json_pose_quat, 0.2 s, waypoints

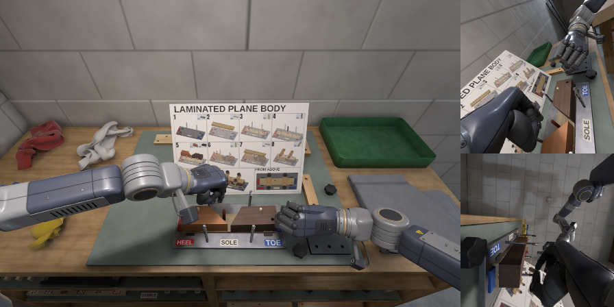R 402 -131 118, 68 57 -46, -49 82 30, 0, tips 18 35 106, 19 53 108, 6 44 67, -10 42 60, -21 40 55. L 429 29 144, 7 -16 -99, -61 78 -16, 0, tips 21 -44 80, 17 -48 125, 6 -43 74, -10 -41 66, -22 -39 60. Base. Head 0 46. Camera 114 -1 645, 69 0 -72, 0 -100 0
{"right": {"position": [0.402, -0.131, 0.118], "rotation": [0.449, -0.150, 0.842, 0.261], "gripper": 0.000, "thumb": [0.018, 0.035, 0.106], "index": [0.019, 0.053, 0.108], "middle": [0.006, 0.044, 0.067], "ring": [-0.010, 0.042, 0.060], "little": [-0.021, 0.040, 0.055]}, "left": {"position": [0.429, 0.029, 0.144], "rotation": [0.006, -0.322, 0.943, -0.085], "gripper": 0.000, "thumb": [0.021, -0.044, 0.080], "index": [0.017, -0.048, 0.125], "middle": [0.006, -0.043, 0.074], "ring": [-0.010, -0.041, 0.066], "little": [-0.022, -0.039, 0.060]}, "base": [0.000, 0.000, 0.000], "head": [-0.001, 0.802]}

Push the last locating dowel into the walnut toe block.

{"right": {"position": [0.403, -0.125, 0.118], "rotation": [0.479, -0.218, 0.809, 0.261], "thumb": [0.017, 0.037, 0.105], "index": [0.019, 0.050, 0.106], "middle": [0.006, 0.044, 0.068], "ring": [-0.010, 0.042, 0.061], "little": [-0.021, 0.040, 0.054]}, "left": {"position": [0.429, 0.029, 0.143], "rotation": [0.006, -0.322, 0.943, -0.086], "thumb": [0.022, -0.045, 0.081], "middle": [0.006, -0.044, 0.074], "ring": [-0.010, -0.041, 0.067]}}
